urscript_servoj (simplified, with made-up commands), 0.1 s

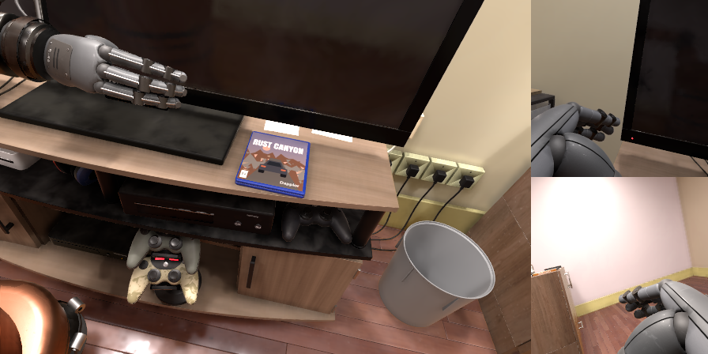R joints 41 64 -21 138 72 -87 102, 37 -511 763, 2 -94 -35, -96 -12 25, 81, tips 13 -10 103, 18 89 104, 3 90 105, -11 90 102. L joints 36 69 3 110 -76 -62 46, 450 112 706, 13 -89 -44, -97 -1 -26, 81, tips 13 10 103, 18 -89 104, 3 -89 105, -11 -90 102. Torso joints 30. Camera -318 -450 934, 61 -40 -68, -44 -89 12
right: servoj([0.7160, 1.1198, -0.3738, 2.4118, 1.2549, -1.5200, 1.7793])
right: rq_move(0)
right: set_thumb([0.013, -0.010, 0.103])
right: set_index([0.018, 0.089, 0.104])
right: set_middle([0.003, 0.090, 0.105])
right: set_ring([-0.011, 0.090, 0.102])
left: servoj([0.6344, 1.2008, 0.0583, 1.9256, -1.3260, -1.0758, 0.7995])
left: rq_move(0)
left: set_thumb([0.013, 0.010, 0.103])
left: set_index([0.018, -0.089, 0.104])
left: set_middle([0.003, -0.089, 0.105])
left: set_ring([-0.011, -0.090, 0.102])
set_torso([0.030])

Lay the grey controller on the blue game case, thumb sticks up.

right: servoj([0.7161, 1.1202, -0.3728, 2.4104, 1.2563, -1.5203, 1.7782])
left: servoj([0.6361, 1.2019, 0.0604, 1.9238, -1.3276, -1.0730, 0.8000])
set_torso([0.022])
